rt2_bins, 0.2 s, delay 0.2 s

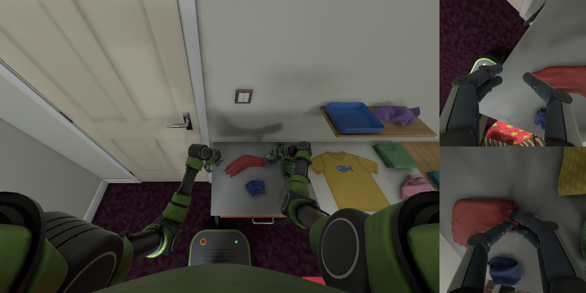R 572 -312 827, 9 33 -94, -22 -91 -34, 0, tips 0 -5 145, 12 7 146, -12 7 146. L 506 34 880, 0 0 -100, 51 -86 0, 34, tips 0 26 145, 12 -25 146, -12 -25 147. Base. Head 0 55. Camera 106 -1 1668, 57 0 -82, 0 -100 0

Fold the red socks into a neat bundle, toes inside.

0 128 128 128 128 128 128 255 128 128 128 128 128 128 128 128 128 128 108 122 127 128 130 187 128 128 128 128 128 128 128 128 128 128 128 128 128 128
